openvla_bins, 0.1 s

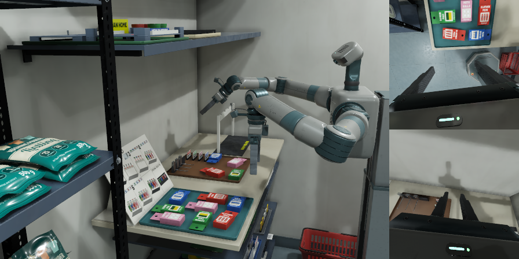R 54 -109 2310, -67 62 41, 33 -25 91, 38. L 232 136 1468, 2 96 26, 24 -26 94, 128. Base. Camera 788, -2 -96 -26

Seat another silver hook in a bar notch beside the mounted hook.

118 140 113 129 128 129 75 128 128 128 128 128 128 255 128 128 128
